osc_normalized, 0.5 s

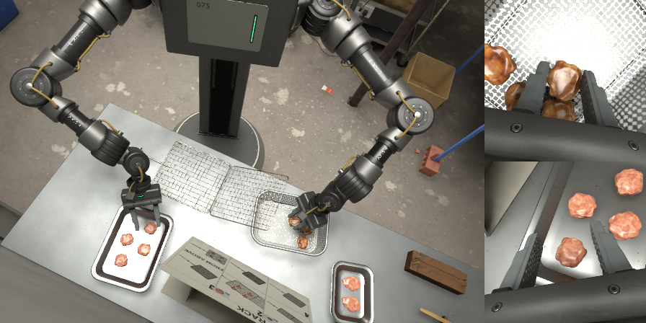R 621 -168 66, 69 22 -69, 30 -95 0, 53. L 547 304 23, 16 -34 -93, -91 -42 0, 34. Base. Camera 876 32 1137, -43 6 -90, -8 99 11

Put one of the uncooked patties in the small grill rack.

[-0.002, 0.001, -0.048, 0.000, 0.000, 0.000, 0.04, 0.003, 0.000, -0.005, 0.000, 0.000, 0.000, 0.10, 0.000, 0.000, 0.000]
